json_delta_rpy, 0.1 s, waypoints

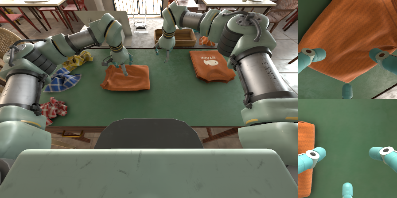R 689 -100 960, 25 0 -97, -33 -94 -9, 75, tips 0 -45 147, 39 23 147, -39 23 147. L 573 148 956, 23 0 -97, 24 97 6, 75, tips 0 46 146, 39 -23 147, -39 -23 147. Base. Head 0 58. Camera 96 1 1368, 53 0 -85, 0 -100 0

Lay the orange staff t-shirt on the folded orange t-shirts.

{"right": {"position": {"x": 17.9, "y": 46.4, "z": -24.6}, "rotation": {"roll": 5.1, "pitch": -3.3, "yaw": 5.2}, "index": {"index_x": 0.5, "index_y": 0.2, "index_z": 0.0}, "middle": {"middle_x": 0.4, "middle_y": -0.7, "middle_z": 0.1}}, "left": {"position": {"x": -19.0, "y": -53.0, "z": -17.6}, "rotation": {"roll": 1.1, "pitch": -0.8, "yaw": 6.9}, "thumb": {"thumb_x": 0.0, "thumb_y": 0.4, "thumb_z": 0.0}, "index": {"index_x": 0.7, "index_y": 0.2, "index_z": 0.0}, "middle": {"middle_x": 0.0, "middle_y": 0.3, "middle_z": 0.1}}, "base": {"forward": 0.0, "left": 0.5, "turn_left": 0.0}, "head": {"pan": -0.2, "tilt": -0.1}}
